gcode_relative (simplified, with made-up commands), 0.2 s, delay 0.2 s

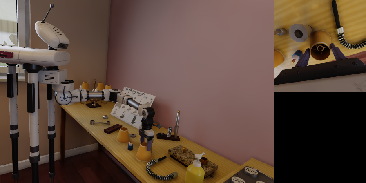R 797 -200 81, 1 0 -100, 37 -93 1, 68. Base. Camera 556 -1249 637, 15 97 -19, 99 -13 9

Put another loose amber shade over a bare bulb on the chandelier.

G91 G1 X-1.7 Y-1.4 Z4.2 A0.0 B0.0 C0.0 S65.1
